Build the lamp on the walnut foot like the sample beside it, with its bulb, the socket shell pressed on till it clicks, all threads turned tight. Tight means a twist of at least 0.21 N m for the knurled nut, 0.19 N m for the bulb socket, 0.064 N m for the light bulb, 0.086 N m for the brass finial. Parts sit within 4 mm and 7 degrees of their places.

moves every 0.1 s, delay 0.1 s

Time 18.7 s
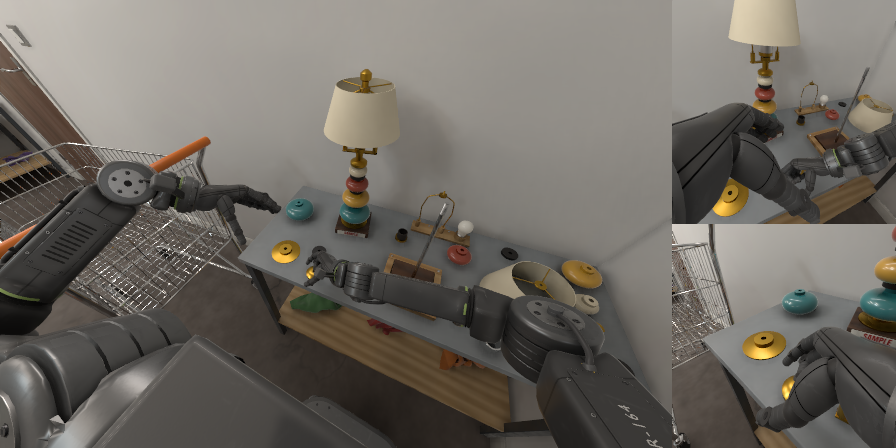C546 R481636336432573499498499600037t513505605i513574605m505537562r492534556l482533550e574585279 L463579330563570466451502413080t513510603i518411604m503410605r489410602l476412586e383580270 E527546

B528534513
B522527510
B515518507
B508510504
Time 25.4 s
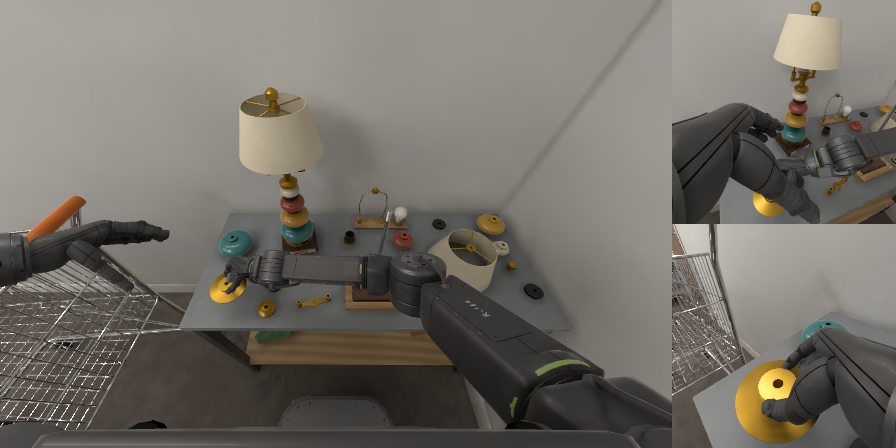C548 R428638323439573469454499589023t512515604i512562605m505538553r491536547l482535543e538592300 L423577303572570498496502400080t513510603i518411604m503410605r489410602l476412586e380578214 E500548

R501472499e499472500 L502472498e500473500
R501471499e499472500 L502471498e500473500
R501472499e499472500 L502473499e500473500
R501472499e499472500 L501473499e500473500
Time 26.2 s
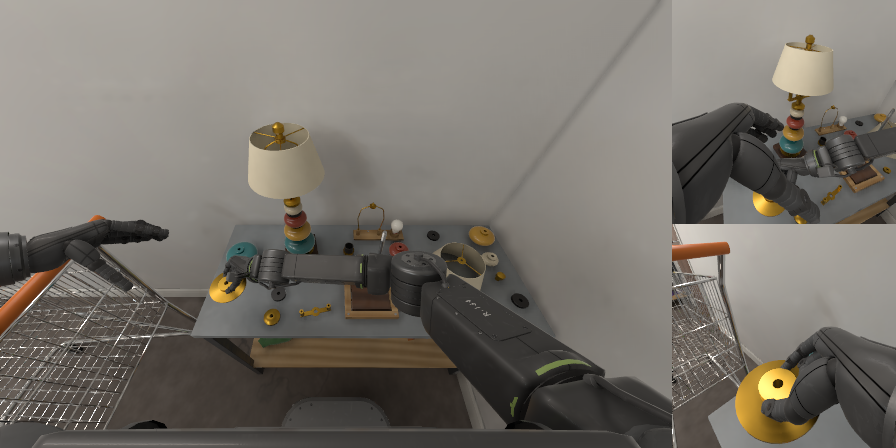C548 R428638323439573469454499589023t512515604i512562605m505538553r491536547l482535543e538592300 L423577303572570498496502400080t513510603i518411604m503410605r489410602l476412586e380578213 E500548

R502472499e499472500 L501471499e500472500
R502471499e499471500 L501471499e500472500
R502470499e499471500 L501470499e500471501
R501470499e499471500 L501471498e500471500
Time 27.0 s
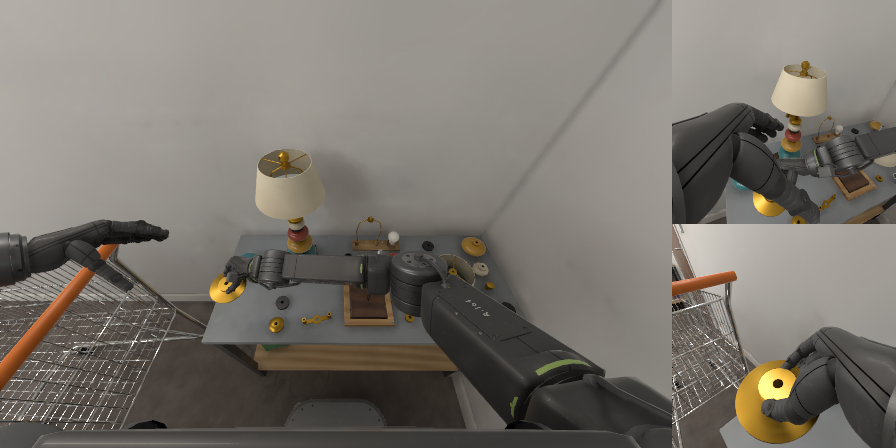C548 R428638323439573469454499589023t512515604i512562605m505538553r491536547l482535543e538593299 L423577303572570498496502400080t513510603i518411604m503410605r489410602l476412586e380579213 E500548

Re498489499
hold
Rt501528492 L501498499
hold
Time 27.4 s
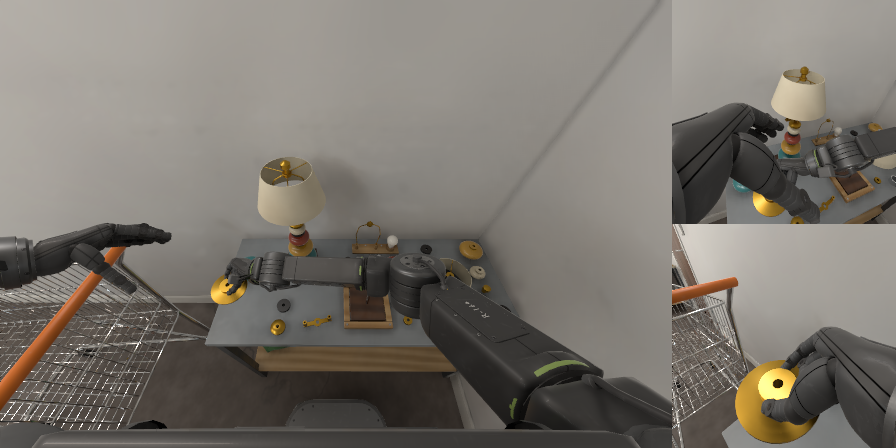C548 R428640323439573469454499589023t512515604i512562605m505538553r491536547l482535543e538594299 L423579303572570498496502400080t513510603i518411604m503410605r489410602l476412586e380580213 E500548

hold
hold
R518492499501502501500
R536487501501503501500
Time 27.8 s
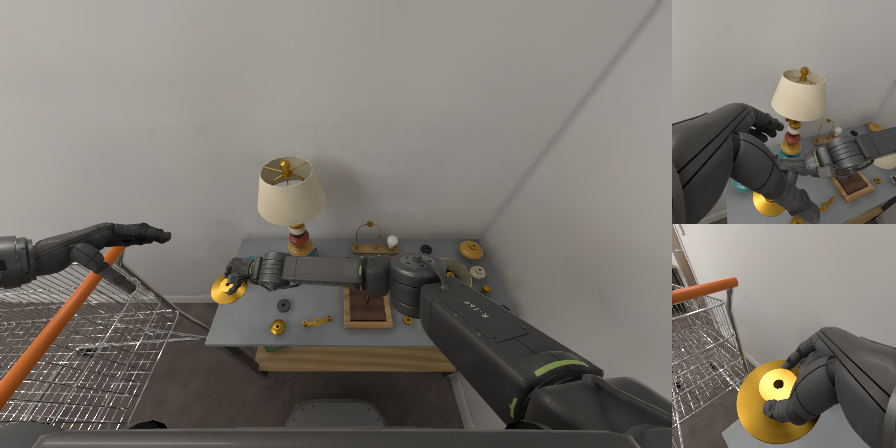C548 R428639323439573469454499589023t511515604i512562605m505538553r491536547l482535543e539594299 L423578303572570498496502400080t513510603i518411604m503410605r489410602l476412586e380580213 E500548

R555481502501504501500
R566477503502505501500
R572475502502505501500
R574474503502506501500
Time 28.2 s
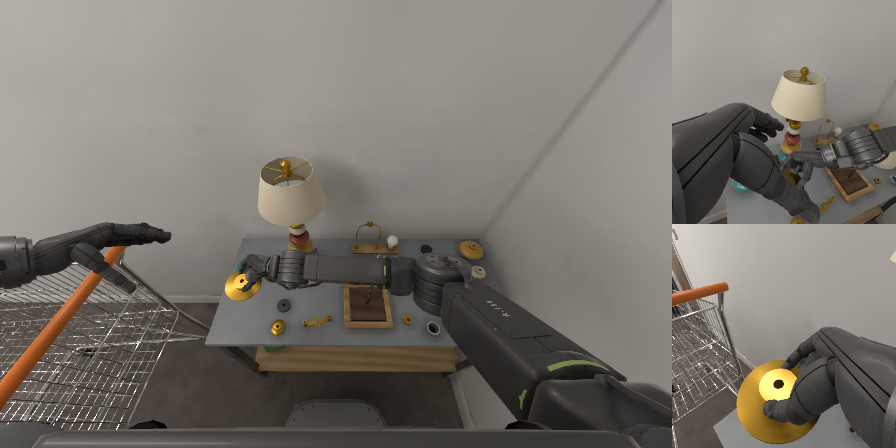C548 R444634324437573473458497591023t510515604i512562605m505538553r491536547l482535543e558595300 L423578303572570498495502400080t513510603i518411604m503410605r489410602l476412586e380580213 E500548

R574473504501507501500
R573473506501509501500
R572471509500511501500t504528492
R571470511500513501500
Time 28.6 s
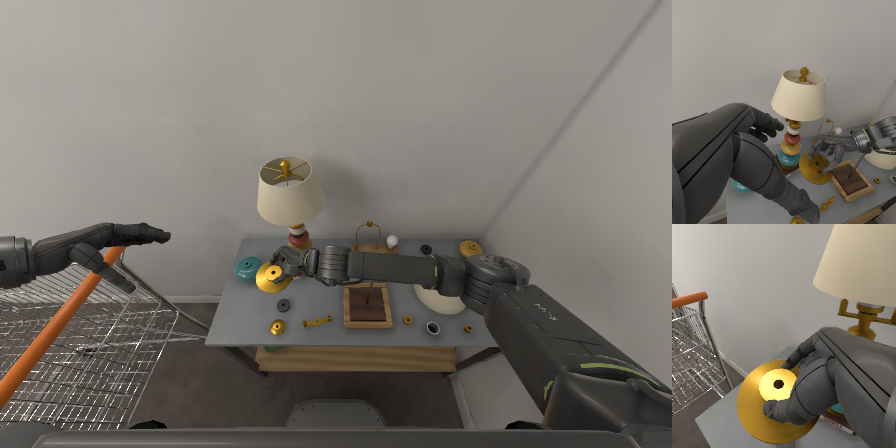C548 R469625327434573481468495594023t511515604i512562605m505538553r491536547l482535543e579592296 L422578303572569498496502400080t513510603i518411604m503410605r489410602l476412586e380580213 E500548

R572470513499514501500
R572471513499515501500
R573474512499513501500
R574477509499511501500
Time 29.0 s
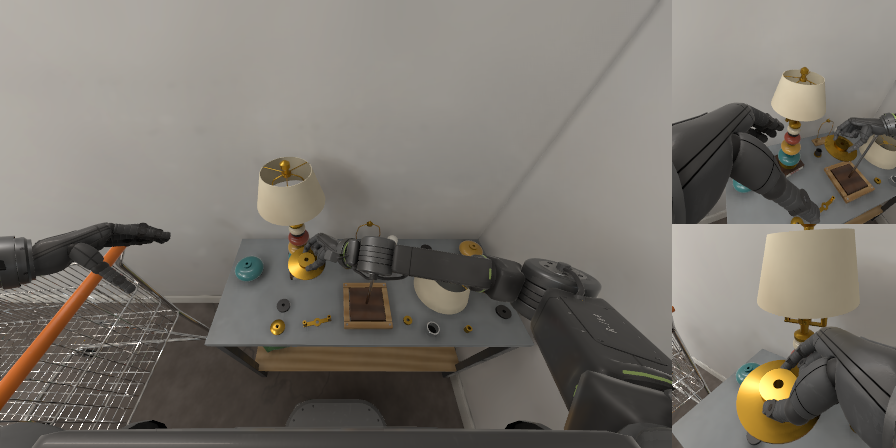C548 R488617331432572490481496598023t511515604i512562605m505538553r491536547l482535543e597587289 L422578303572570498496502400080t513510603i518411604m503410605r489410602l476412586e380580213 E500548

R576481505499508500500e554464465
R577484502498505500500
R575487500498503499500
R570491499498502499500
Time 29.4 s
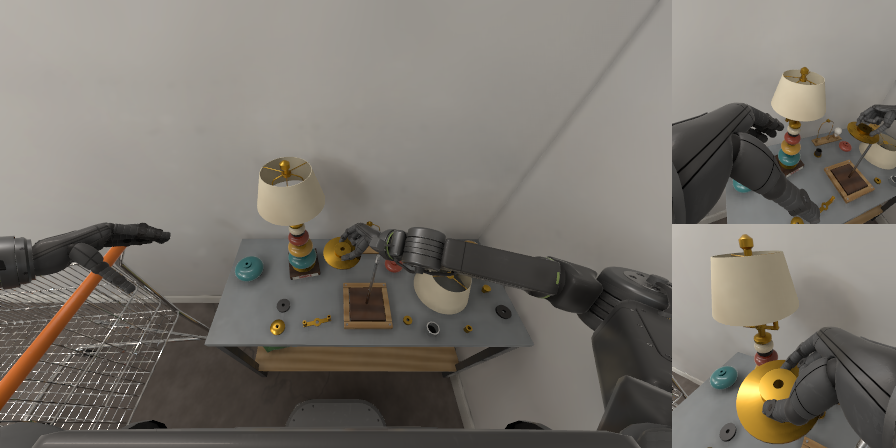C548 R511612333431572495489497599023t511515604i512562605m505538553r491536547l482535543e614575277 L422578303572570498496502400080t513510603i518411604m503410605r489410602l476412586e380580213 E500548

R555501498
R538509499
R520512499500501500500
R509508499
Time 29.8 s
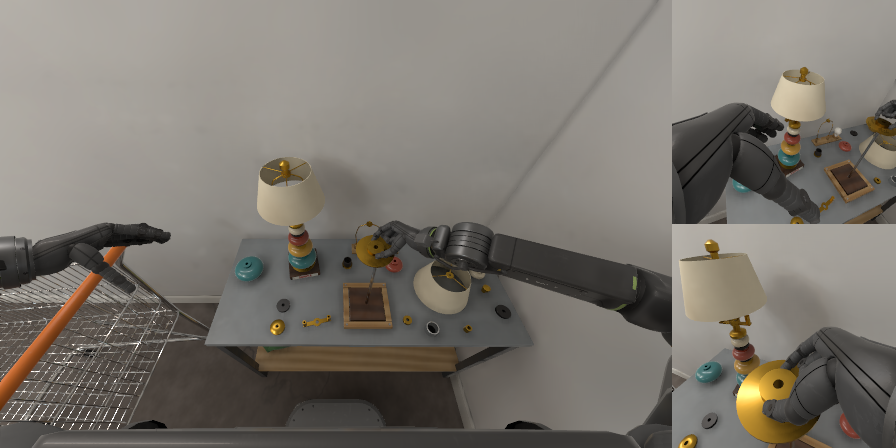C548 R528612333431572495491499600023t511515604i512562605m505538553r491536547l482535543e621569268 L422578303572570498496502400080t513510603i518411604m503410605r489410602l476412586e380580213 E500548

hold
hold
hold
Rt505528492
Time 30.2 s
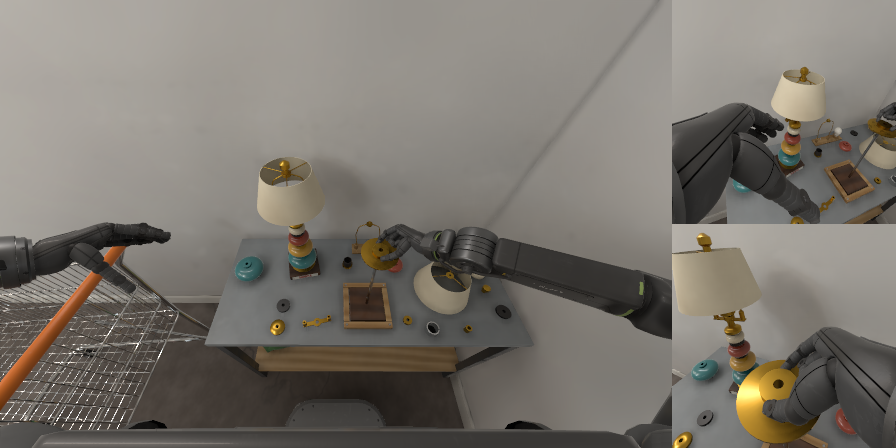C548 R529614333431572495491498600023t511515604i512562605m505538553r491536547l482535543e621569268 L422578303572570498496502400080t513510603i518411604m503410605r489410602l476412586e380580213 E500548

R501499499
R500500500
R499501500
R499504500
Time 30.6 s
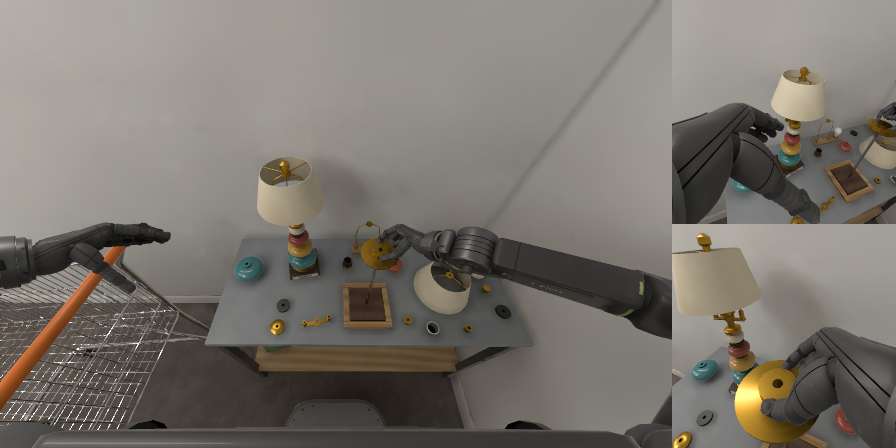C548 R529614333431572495491498600023t513515604i512562605m505538553r491536547l482535543e621570268 L422578303572570498496502400080t513510603i518411604m503410605r489410602l476412586e380580213 E500548

R499507500
R500509499
R500510499
R500509499
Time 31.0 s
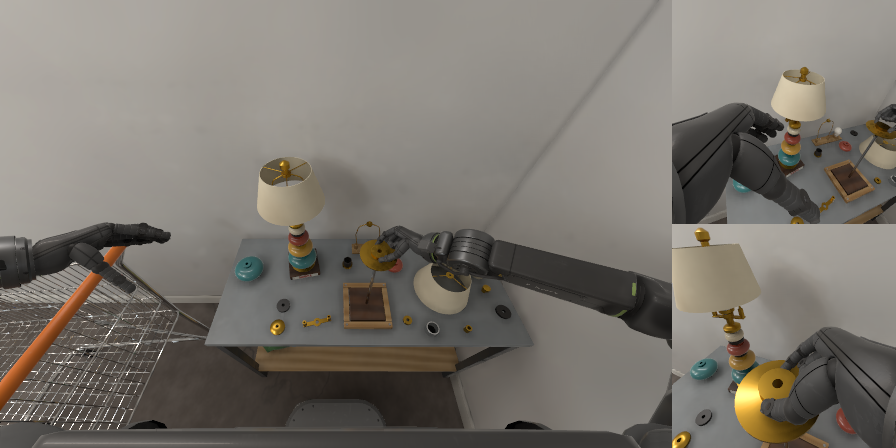C548 R529617333431572495491498600023t513515604i512562605m505538553r491536547l482535543e620571268 L422578303572570498496502400080t513510603i518411604m503410605r489410602l476412586e380580213 E500548

Rt502528492
hold
hold
hold
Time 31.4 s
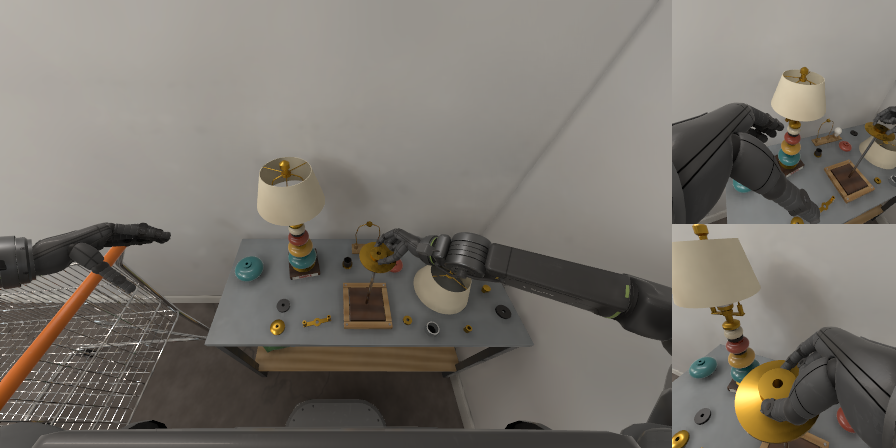C548 R529618333431572495491498600023t513515604i512562605m505538553r491536547l482535543e620572268 L422578303572570498496502400080t513510603i518411604m503410605r489410602l476412586e380580213 E500548

R501514498
R501529498
R501544499
R501552499
R500555499t501528492
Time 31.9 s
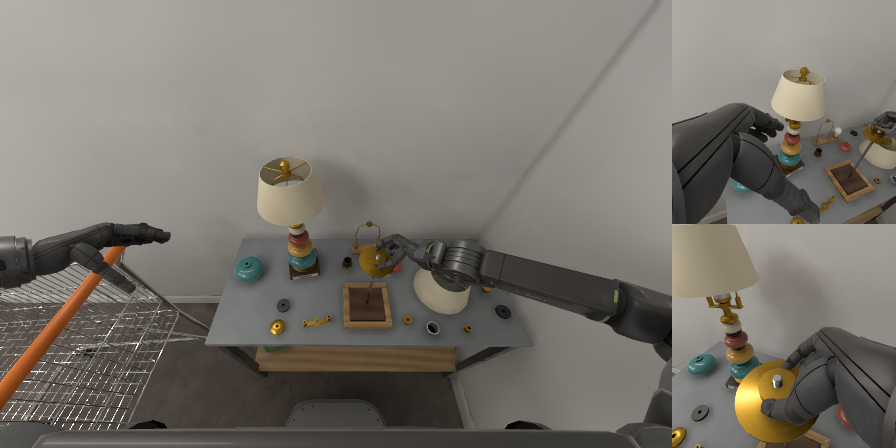C548 R529629333431572495491499600023t513515604i512562605m505538553r491536547l482535543e618577268 L422578303572570498496502400080t513510603i518411604m503410605r489410602l476412586e380580213 E500548

R500557498
R501557498e484536494
R501557498e482538492
R501557498e480539491
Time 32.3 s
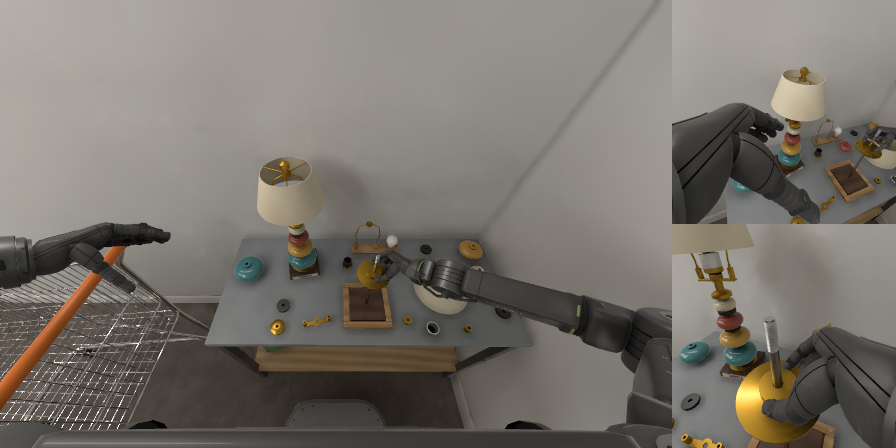C548 R528645333431572495491498600023t511515604i512562605m505538553r491536547l482535543e614588267 L422578303572570498496502400080t513510603i518411604m503410605r489410602l476412586e380580213 E500548

R501557499e479536494
R501557499e478532497
R501557499e477527502
R501556499
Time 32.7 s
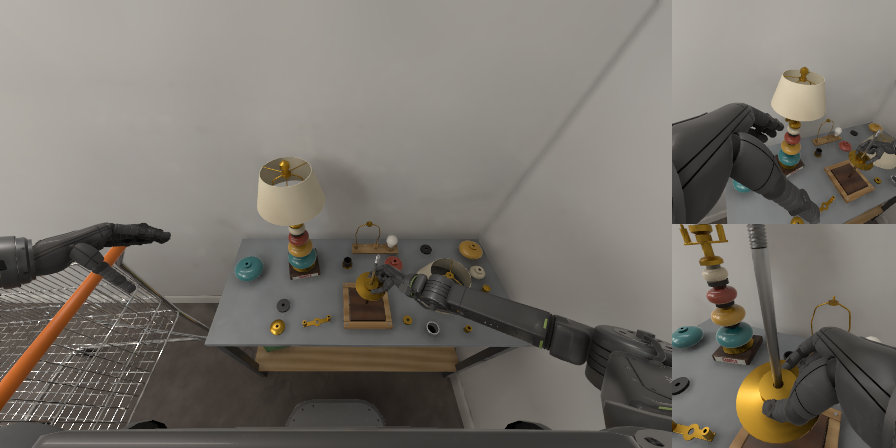C548 R529663333431572495491499600023t511515604i512562605m505538553r491536547l482535543e607598266 L422578303572570498496502400080t513510603i518411604m503410605r489410602l476412586e380580213 E500548

R500556499
R500553499
R501549499
R501540499
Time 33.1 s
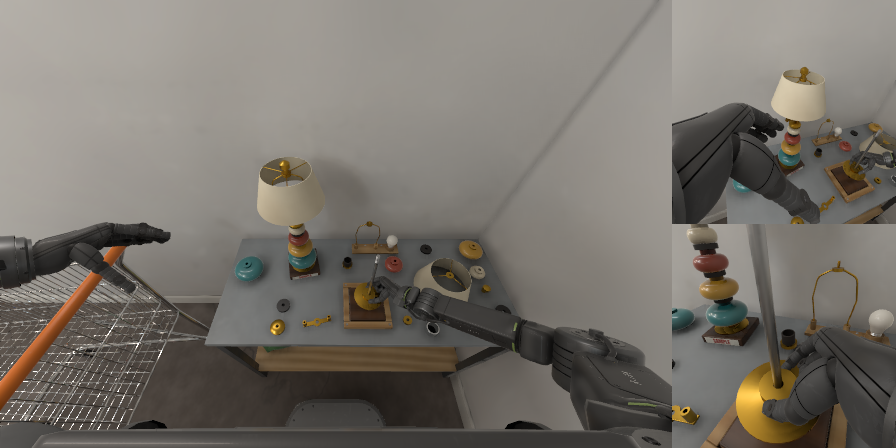C548 R529681333431572495491498600023t511515604i512562605m505538553r491536547l482535543e598605270 L422578303572570498496502400080t513510603i518411604m503410605r489410602l476412586e380580213 E500548

R501530499
R501518499
Rt503521495i504479495
Rt501507499i501493499
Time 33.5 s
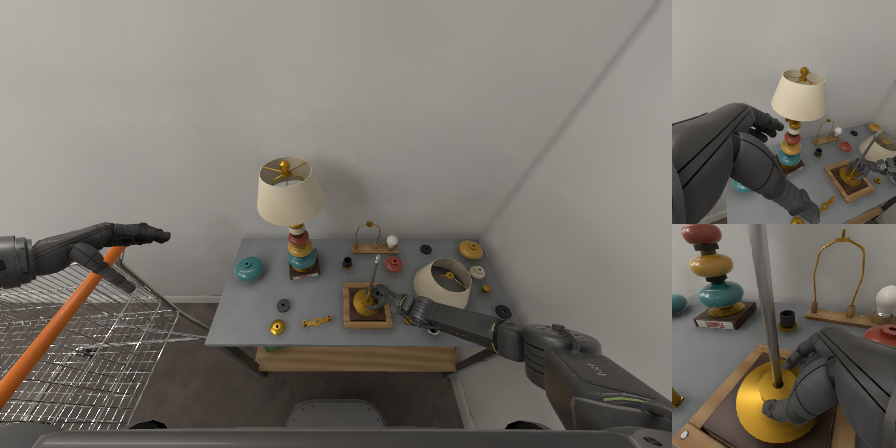C548 R529691333431572495491498600023t511515604i512562605m505538553r491536547l482535543e593607272 L422578303572570498496502400080t513510603i518411604m503410605r489410602l476412586e380580213 E500548

Rt500499500i500501500
Rt499499500i499501500
Rt499498500i500501500
Rt499498500i500502500
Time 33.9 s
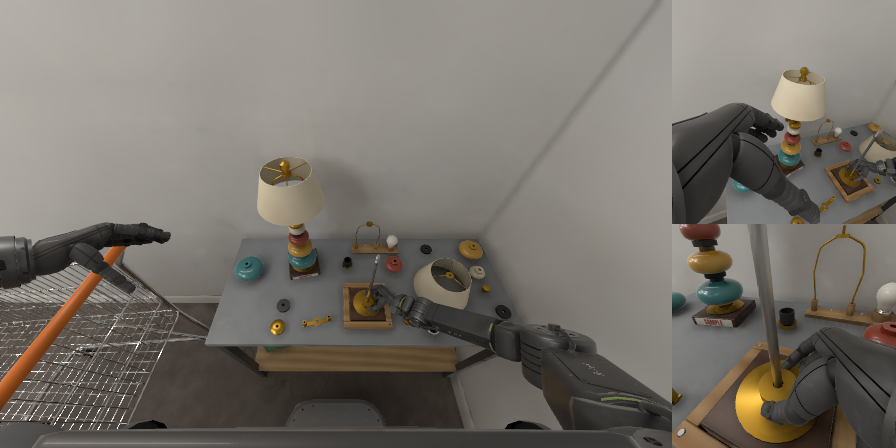C548 R529691333431572495491498600027t512512605i512565605m505538553r491536547l482535543e593608272 L422578303572570498496502400080t513510603i518411604m503410605r489410602l476412586e380580213 E500548

Rt500494500i500505500m500500501r500499501l500499501
Rt500490500i500509500m500499505r500498503l500500502
Rt501493500i501507500m500500505r500499505l500499503
Rt501498500m500500505l501498505
Rm500500505r500500502
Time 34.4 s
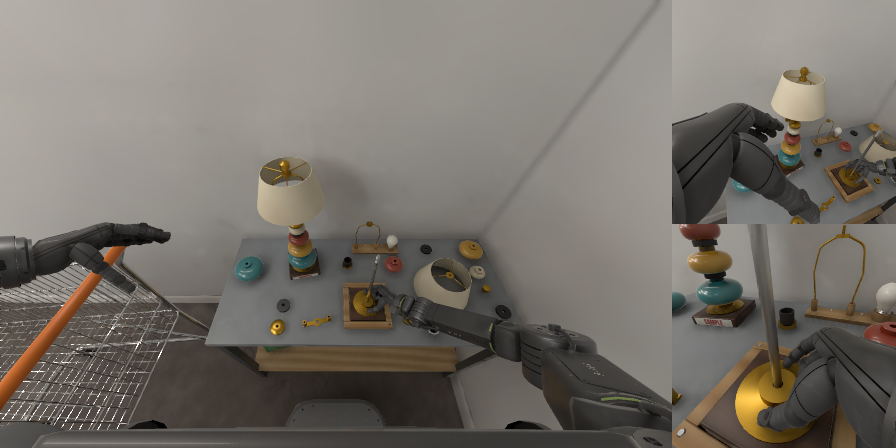C548 R529691333431572495491498600039t512504605i512573605m505537558r491534551l481534545e593608272 L422578303572570498496502400080t513510603i518411604m503410605r489410602l476412586e380580213 E500548

Rm500499504r500500502l500500502
Rl500500501
Rr500500502l500500501
hold
Rr500500502l501500501
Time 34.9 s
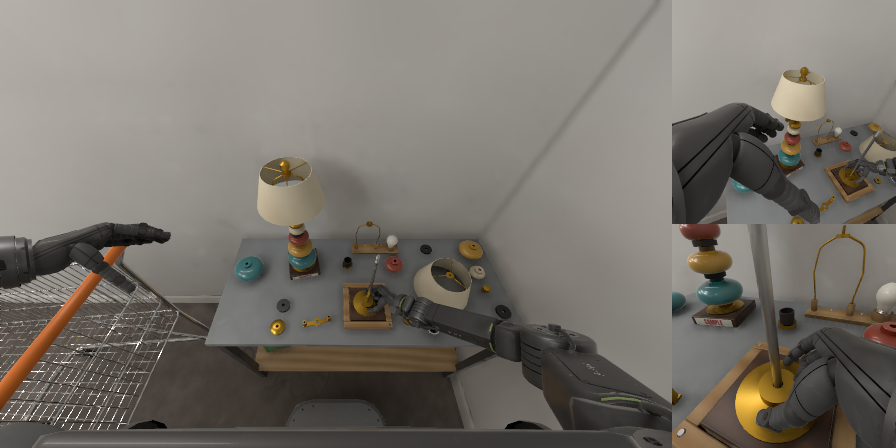C548 R529691333431572495491498600038t513505605i512574605m505536562r491534555l482533550e593608272 L422578303572570498496502400080t513510603i518411604m503410605r489410602l476412586e380580213 E500548

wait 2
Li499500500m500506500r500501500
Li498500500m500528495r500517501l501507503
Li496500500m501547477r501544490l503531505
Li496500500m502542464r502552464l506551488
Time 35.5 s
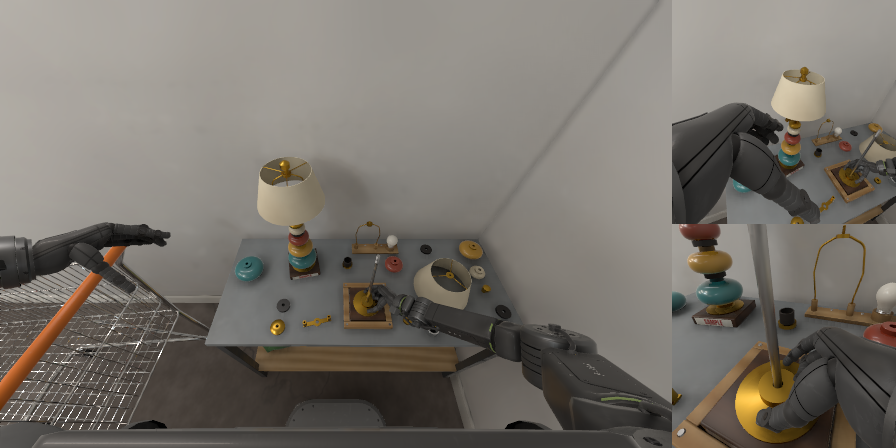C548 R529691333431572495491498600038t513505605i512574605m505536562r491534555l482533550e593608272 L422578303572570498496502400071t513510603i515411604m503441598r490432602l478424590e380580213 E500548

Lm503522468r502535457l505544464
Lr501511467l504520461
Lm500502494l500502478
Lm500500495l500499493
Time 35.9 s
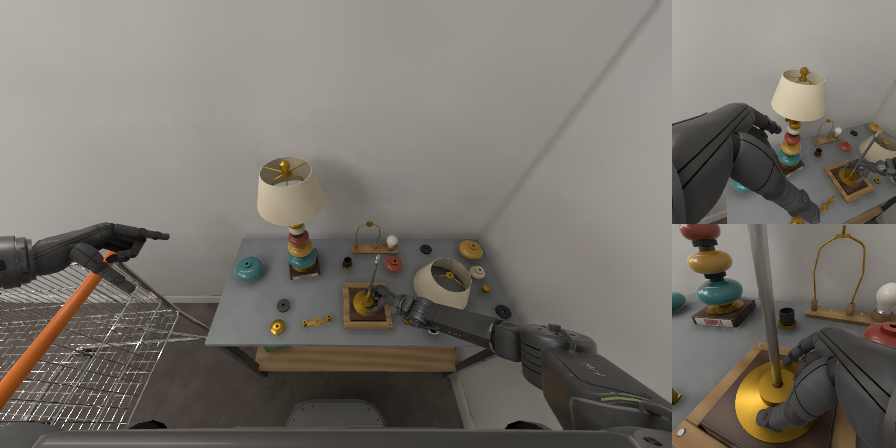C548 R529691333431572495491498600038t513505605i512574605m505536562r491534555l482533550e593608272 L422578303572570498496502400060t513511603i513412604m505464566r491467557l482467552e380580213 E500548

R502498500 L501501500t500498501i500503501r500500498l500500498
R511488500 L501513506500497500500t500492501i500508499
R522476500 L501528514500494500500t500490498i500512493
R531463497500502500500 L501543522500491500500t500489494i500512488
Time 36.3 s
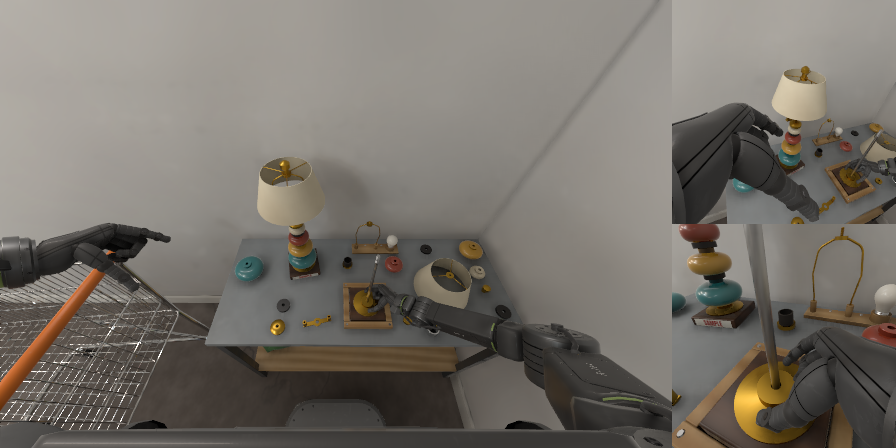C548 R531688333431573495492498600038t513505605i512574605m505536562r491534555l482533550e596605271 L422582305572569500498502400049t512505604i513423603m505463562r491467555l482467550e380580213 E500548

R534454493499504501500 L501553527500489501500t500492494i500509488
R532447485499508502500 L500559530500488501500i500503494e495494508
R529441479498511502500 L499562531500487502500i500502497e493493513
R528437474498513502500 L498563531500486502500t500504489e491491519
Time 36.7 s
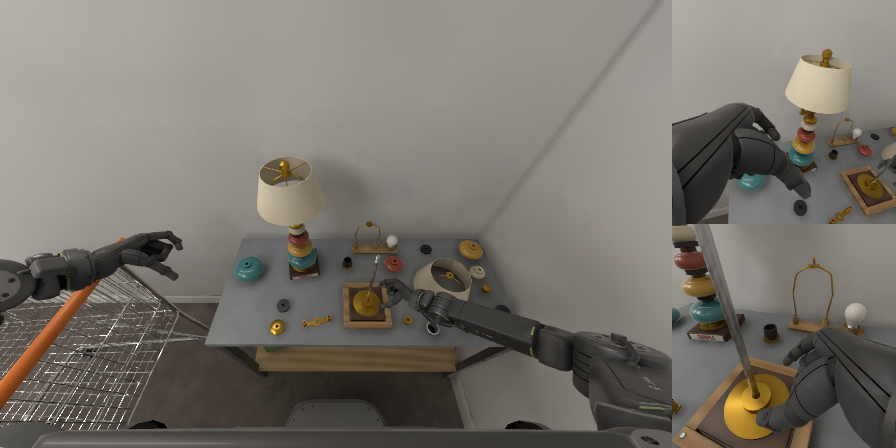C548 R541673330430572499499500600038t513505605i512574605m505536562r491534555l482533550e609599260 L422599315571570507509501400033t513493604i513431592m505463562r491467555l482467550e379579215 E500548

R528434472498514502500 L497563531500486503500t499500489
R528434472499514502500e523484431 L497563532500485504500t500498493
R528434472499513502500e518482435 L496563533499485504500t500496495e495505535
R528435473499511502500e517473443 L495562533499485504500t500496501i500504500m500500499l501500499e506527530
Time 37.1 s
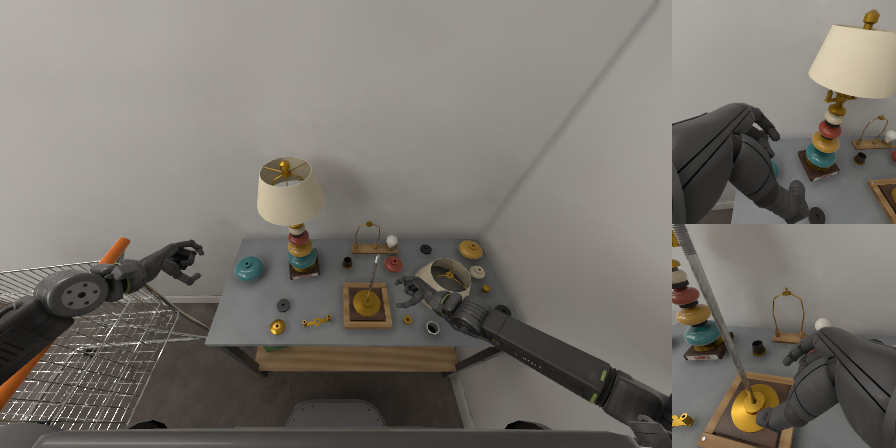C548 R550650321430571509516502599038t513505605i512574605m505536562r491534555l482533550e617594239 L421622327567572519526501404031t513491592i513432591m505463562r491467555l482467550e376577225 E500548

R528435473499509502500e520460455 L494561533499484505500t499500500i500499500m500501500l501500500e520552523
R526435473499506503500e523447465 L496561534499484505500t500499498i500499500e533567519
R525434474499504503500e522439471 L497561535498484505500
R523434476498500504500e517439472 L499561536498484504500
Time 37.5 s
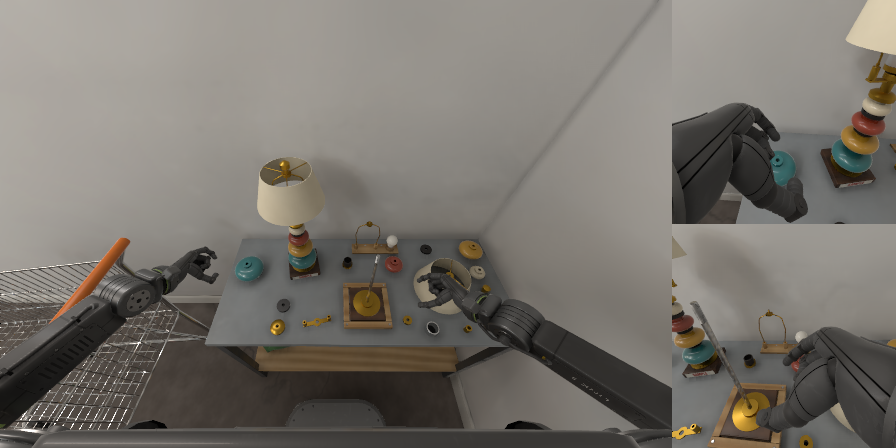C548 R558633314429569514523504597038t513505605i512574605m505536562r491534555l482533550e624580226 L419639337561575527540501408029t513490591i513432591m505464562r491467555l482467550e383594232 E500548

R522434478498497504500e508451466 L499561537498483504500m500499500
R522434479498493504500e497473458 L499561537498483504500
R523433479499491503500e487498455 L499561537498483504500
R523431479499487504500e482520461 L499559537498483503500t500501500
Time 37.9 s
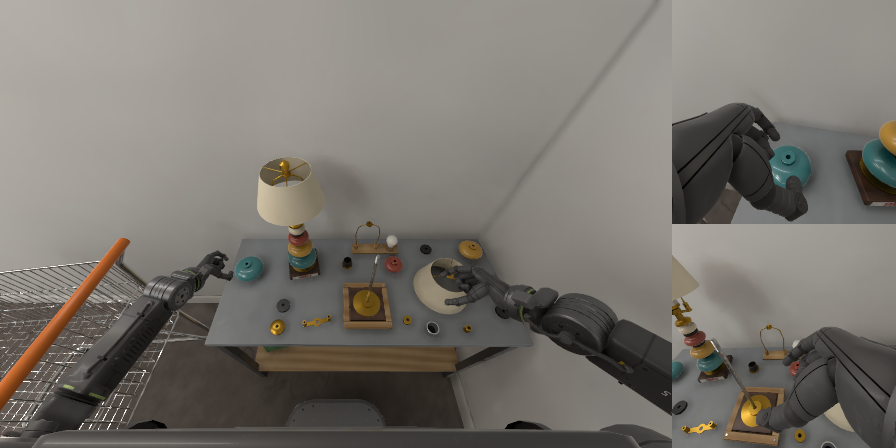C548 R565613308427567509519507598038t513505605i512574605m505536562r491534555l482533550e624569214 L418658348553577535555500417029t513489591i513432591m505463562r491467555l482467550e398612240 E500548

R522430479499485504500e481534476 L499556535498484503500
R522431480499483505500e484540494 L500547530498486502500
R521435481499483505500e491532508 L501536523498489502500
R518445483499485504500e497520514 L501522514
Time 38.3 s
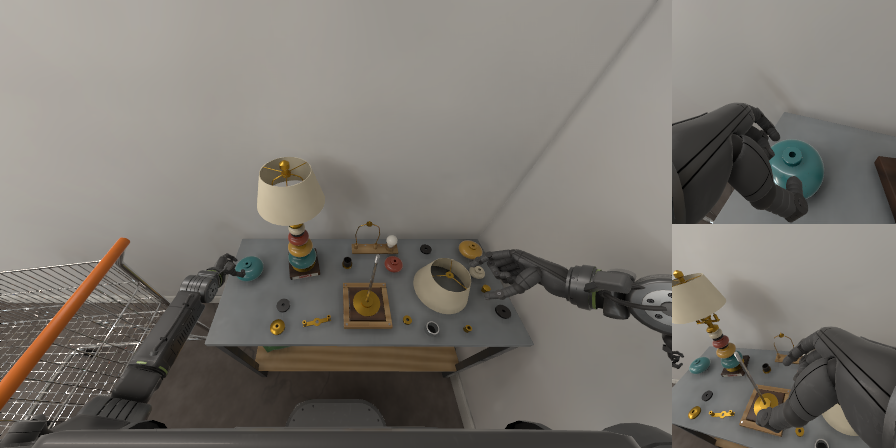C548 R572591302424565496503509600038t513505605i512574605m505536562r491534555l482533550e619579209 L417674359545579541567500426030t513490591i513432591m505463562r491467555l482467550e413620251 E500548

R514457486499488503500e502507515
R508473490e503500509
R504485494499496502500
R501494497 L499500499
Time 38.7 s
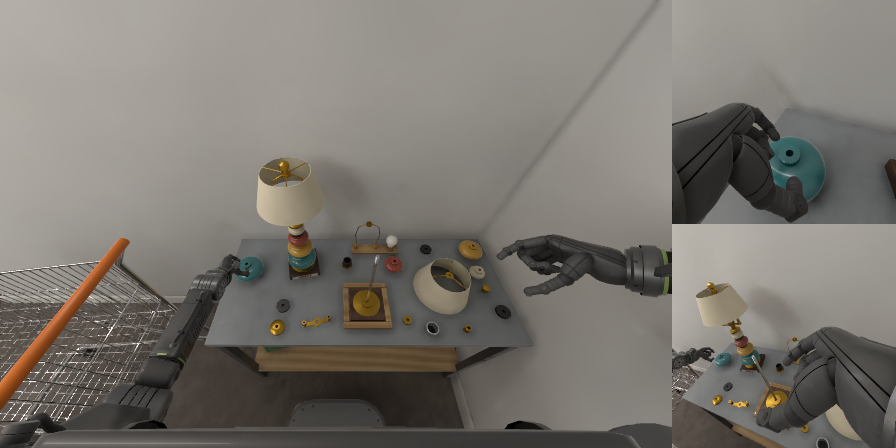C548 R575580298423563487492510599038t513505605i512574605m505536562r491534555l482533550e620581212 L417677360543580542569500428030t513490591i513432591m505463562r491467555l482467550e416621253 E500548

hold
hold
hold
hold
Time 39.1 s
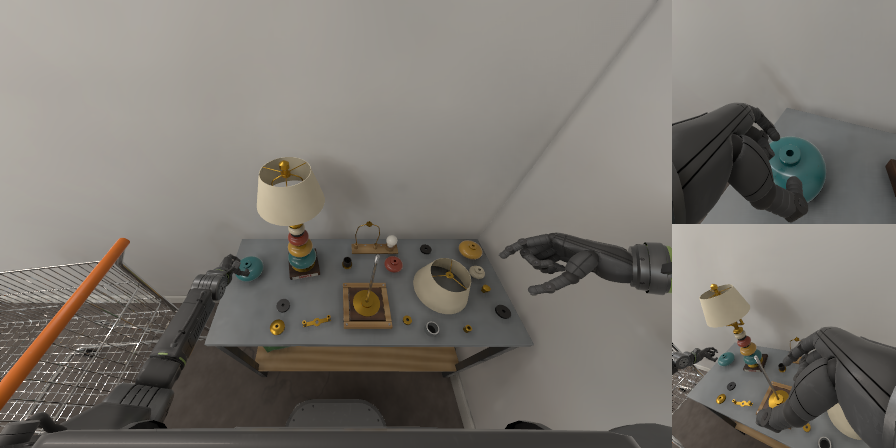C548 R576580298423562487491511599038t513505605i512574605m505536562r491534555l482533550e620581212 L417677360543580542569500428030t513490591i513432591m505463562r491467555l482467550e417621253 E500548

hold
R498500498 L498499499
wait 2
L499500499
hold
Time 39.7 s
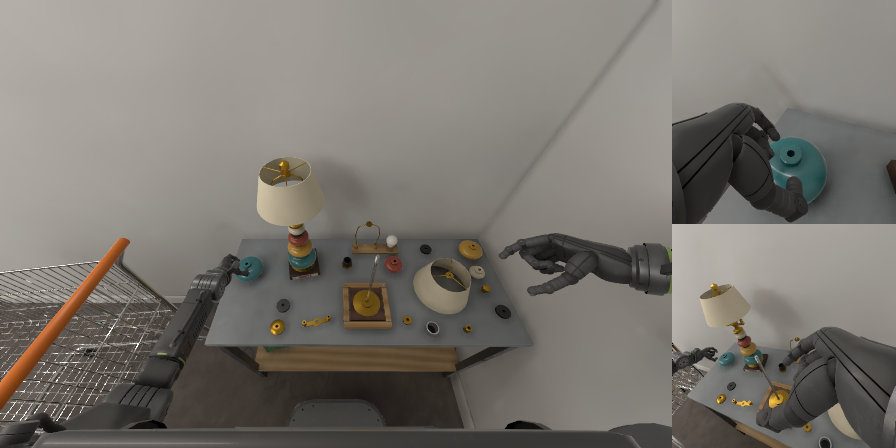C548 R575580298423562487492511599038t513505605i512574605m505536562r491534555l482533550e620581212 L417677360543580542569500428030t513490591i513432591m505463562r491467555l482467550e416621253 E500548

hold
L497507511
L495516522500499500500
L494523527
L495527523
L497527514
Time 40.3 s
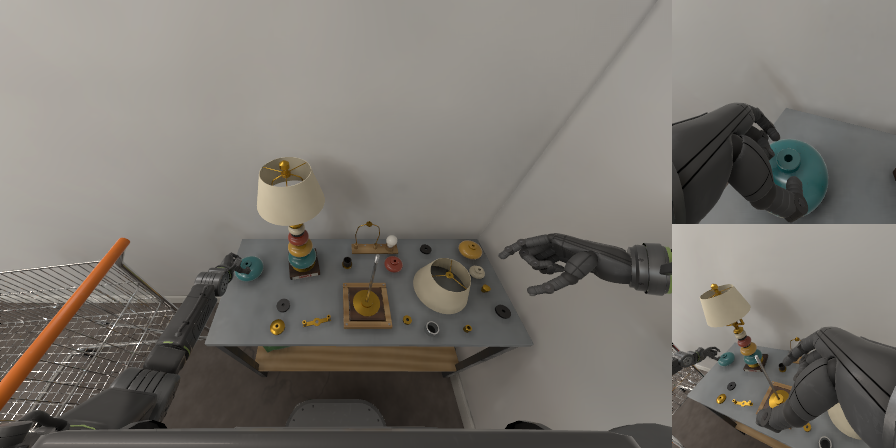C548 R575580298423562487492511599038t513505605i512574605m505536562r491534555l482533550e620581212 L415682367543580542570500428030t513490591i513432591m505463562r491467555l482467550e419618264 E500548

L498524507
L498516501
hold
hold
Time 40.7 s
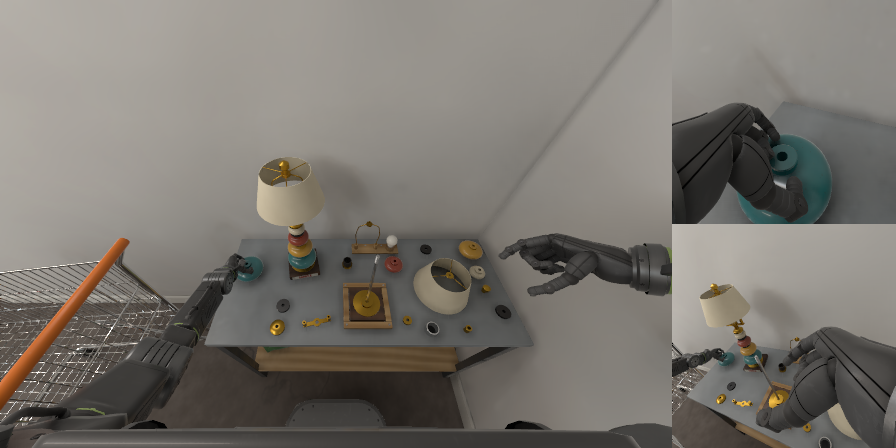C548 R575580298423562487492511599038t513505605i512574605m505536562r491534555l482533550e620581212 L415689369543580542570500429030t513490591i513432591m505463562r491467555l482467550e420616271 E500548

Lt500498500i500503500m500500501
Lt500495500i500505501
Lt500495500
Lt500495500i500505500
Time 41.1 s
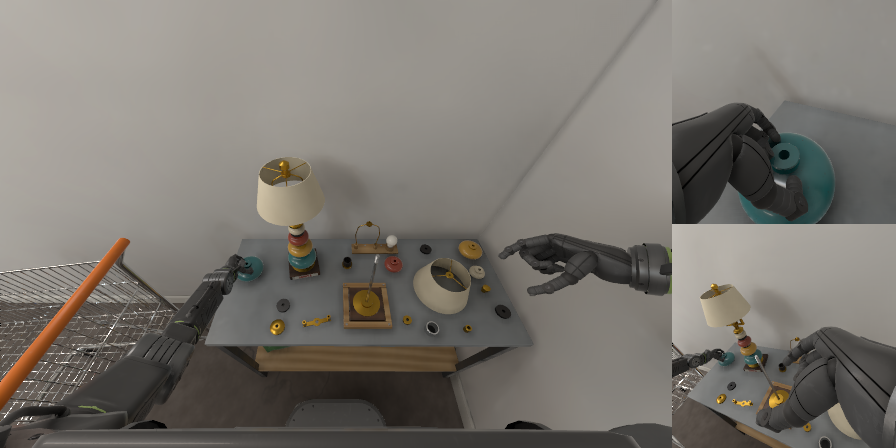C548 R575580298423562487492511599038t513505605i512574605m505536562r491534555l482533550e620581212 L414689369543580542570500429024t513486591i513436592m506463561r491467555l482467550e420616271 E500548

Li500505500
Li500505500
Lt500498500i500505500
Lt500498500i500501500
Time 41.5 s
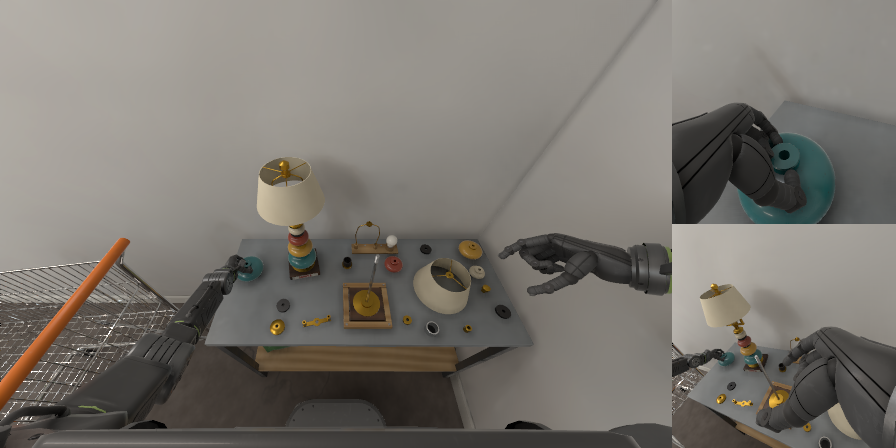C548 R575580298423562487492511599038t513505605i512574605m505536562r491534555l482533550e620581212 L414689369543580542570500429017t514482591i514440592m506463561r491467555l482467550e420616271 E500548

Lt500496500
L501501499t500498499i501504499
Lt501490497i502512495m500500499r500499498l500500498
Lt501483494i503518491m500500497r500500497
L501500499t502481493i504519490
L501492499t502480492i504520490m500500497r500500498l501500498
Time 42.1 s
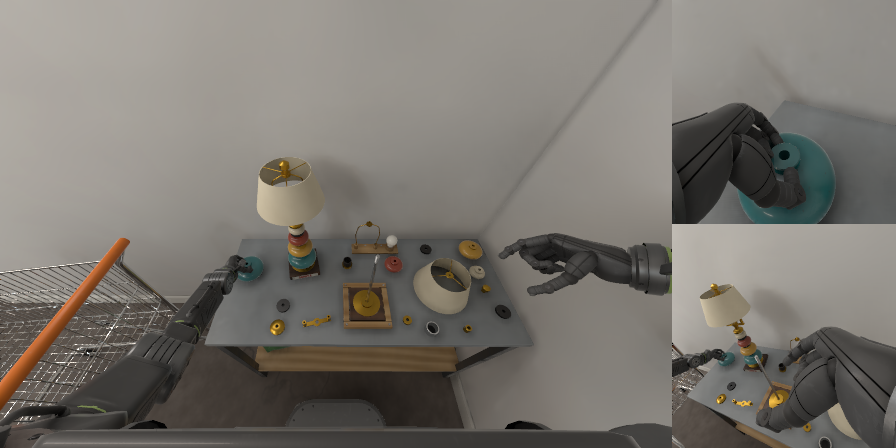C548 R575580298423562487492511599038t513505605i512574605m505536562r491534555l482533550e620581212 L415689369543580542570500429016t514481591i514442591m506463559r492467553l482467548e420616271 E500548

L500483499m500500497r500500498
L500476499t501482492i503518491r500500498l501500498
L499475498t501483493i503516492m500500498r500500498l500500498
L499481498t501482492i503517491m500500498r500500498l500500498
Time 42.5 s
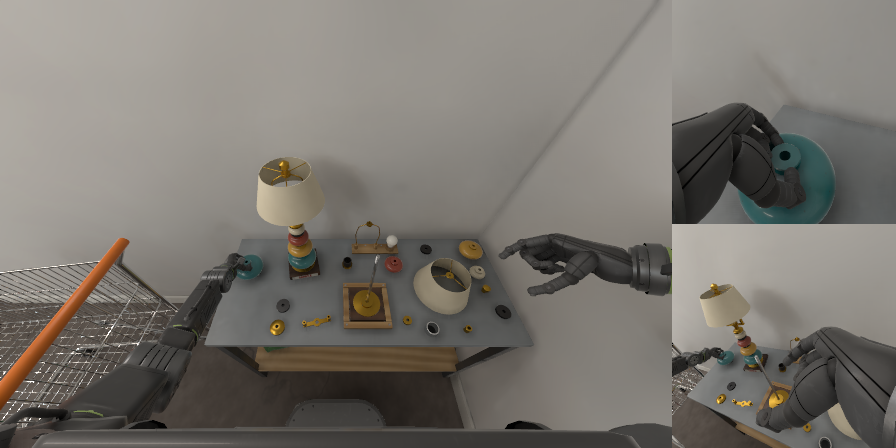C548 R575580298423562487491511599038t513505605i512574605m505536562r491534555l482533550e620581212 L415684369543580542570500429016t514481591i514442592m506463556r492467551l483467546e420618266 E500548

Lt501480492i504519490m500500498r500500498l500500498
Lt501480491i504520489m500499498r500499498
Ll500499499
Ll500499499
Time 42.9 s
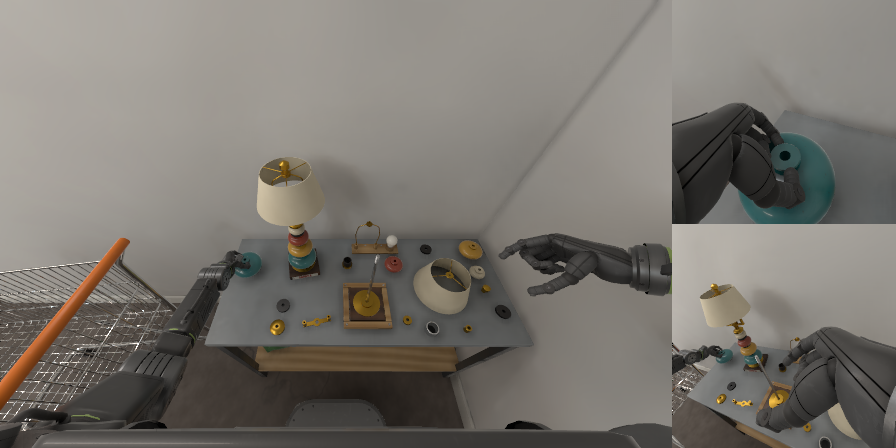C548 R575580298423562487492511599038t513505605i512574605m505536562r491534555l482533550e620581212 L415682369543580542570500429016t513481591i516442592m506462553r492466548l482466544e419618265 E500548

hold
L501497497500501500500
L508487491500506499500t503480491r500499499l500499499
L516476484500513499500
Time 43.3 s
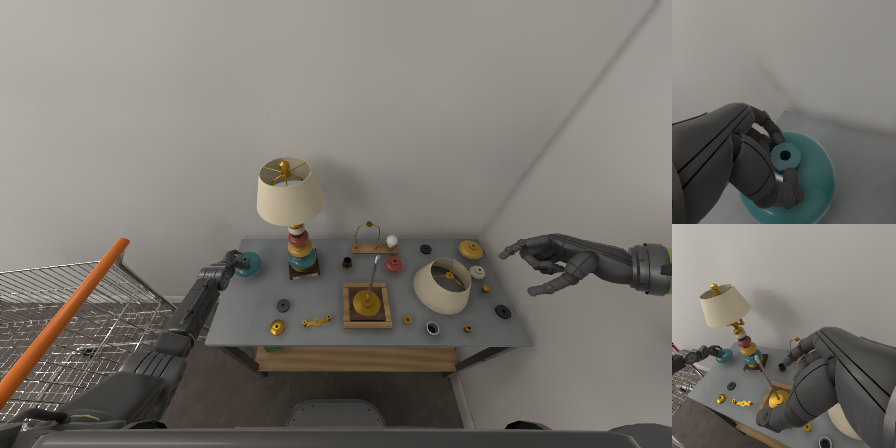C548 R575580298423562487492511599038t513505605i512574605m505536562r491534555l482533550e620581212 L415681369543580541569500428016t513481591i516442592m506462553r492466548l482466543e418618264 E500548

L526464475500520498500
L534456469500525498500
L539451464500527498500
L542449463500529497500
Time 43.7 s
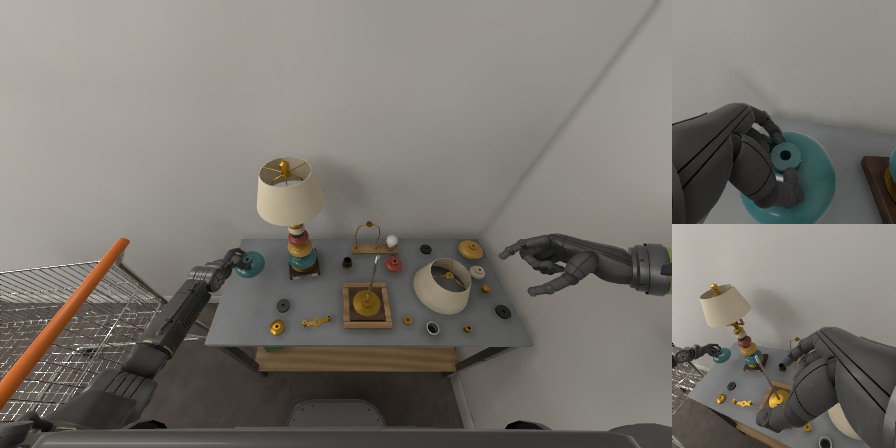C548 R575580298423562487491511599038t513505605i512574605m505536562r491534555l482533550e620581212 L425669361552580531551499414016t513481591i516442592m506462553r492465547l482465543e406615255 E500548

L543449463499529497500e454467486
L544449464499529497500e458465493
L545450466499527497500t504480491r499499500e466467498
L547450468499526496500
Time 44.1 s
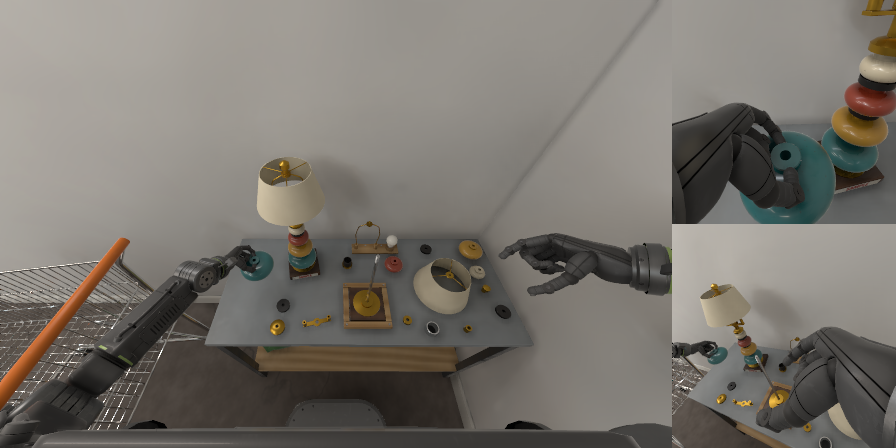C548 R575580298423562487491511599038t513505605i512574605m505536562r491534555l482533550e620581212 L438653349561578513524498403016t514481591i516442592m506462553r492465547l482465543e393605251 E500548

L549450471499525496500
L551451474499524496500
L553451477499522495500
L555452480499520495500
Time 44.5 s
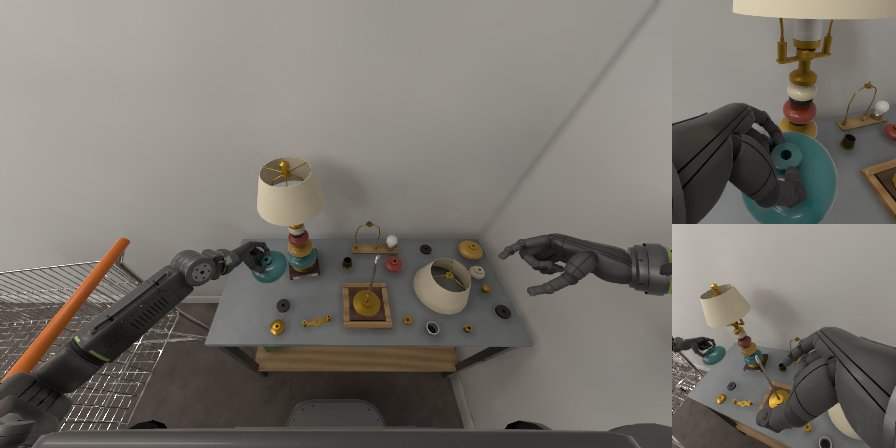C548 R575580298423562487492511599038t513505605i512574605m505536562r491534555l482533550e620581212 L454638341565576497499497400016t515481591i516442592m506462553r491464547l482465543e389599253 E500548

L557453483499518494500
L558454485499517494500
L559455487499516495500
L560456488499515495500
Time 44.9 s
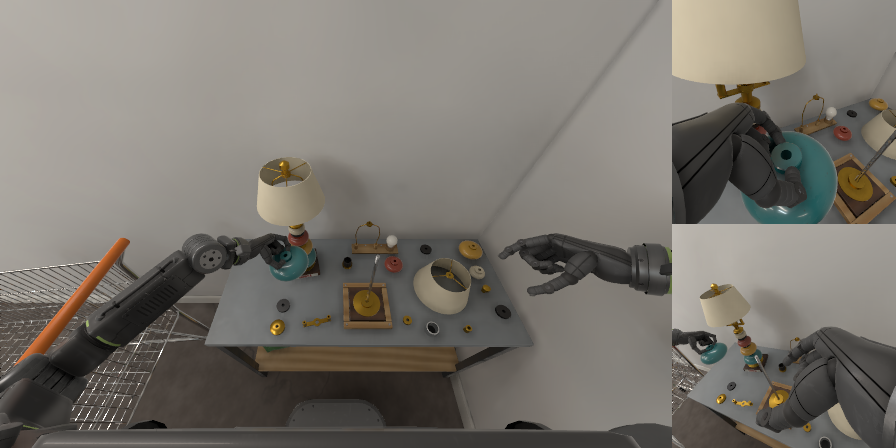C548 R575580298423562487492511599038t513505605i512574605m505536562r491534555l482533550e620581212 L472624335567572483480496402016t515481591i516442592m506462553r491464547l482465543e392600260 E500548

L562458490499514497500
L564461492500512498500
L567464494501511500500
L569468496502510502500
